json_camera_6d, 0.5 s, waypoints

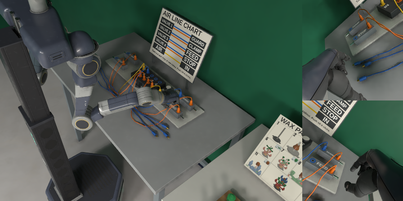R 98 16 1349, 23 55 80, 76 -62 21, 16, tips 15 25 124, 15 68 125, 6 43 75, -10 40 66, -22 39 60. L -420 -280 1719, -2 72 70, -79 42 -45, 72, tips 15 12 123, 15 -105 124, 6 -44 74, -10 -40 66, -21 -39 59. Base. Camera 1980, 1 -72 -70
{"right": {"position": [0.098, 0.016, 1.349], "rotation": [-0.613, -0.559, 0.558, 0.755, -0.622, 0.207], "gripper": 0.016, "thumb": [0.015, 0.025, 0.124], "index": [0.015, 0.068, 0.125], "middle": [0.006, 0.043, 0.075], "ring": [-0.010, 0.040, 0.066], "little": [-0.022, 0.039, 0.060]}, "left": {"position": [-0.420, -0.280, 1.719], "rotation": [0.613, 0.558, -0.559, -0.790, 0.419, -0.448], "gripper": 0.072, "thumb": [0.015, 0.012, 0.123], "index": [0.015, -0.105, 0.124], "middle": [0.006, -0.044, 0.074], "ring": [-0.010, -0.040, 0.066], "little": [-0.021, -0.039, 0.059]}, "base": [0.000, 0.000, 0.000]}

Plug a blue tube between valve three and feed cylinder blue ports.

{"right": {"position": [0.095, 0.025, 1.358], "rotation": [-0.619, -0.479, 0.622, 0.736, -0.631, 0.246], "gripper": 0.015, "thumb": [0.015, 0.026, 0.124], "index": [0.014, 0.068, 0.125], "middle": [0.006, 0.043, 0.075], "ring": [-0.010, 0.040, 0.067], "little": [-0.021, 0.039, 0.060]}, "left": {"position": [-0.408, -0.292, 1.726], "rotation": [0.609, 0.627, -0.486, -0.790, 0.421, -0.446], "gripper": 0.047, "thumb": [0.015, -0.005, 0.124], "index": [0.015, -0.087, 0.126], "middle": [0.006, -0.044, 0.074], "ring": [-0.010, -0.040, 0.066], "little": [-0.021, -0.039, 0.059]}, "base": [0.000, 0.000, 0.000]}
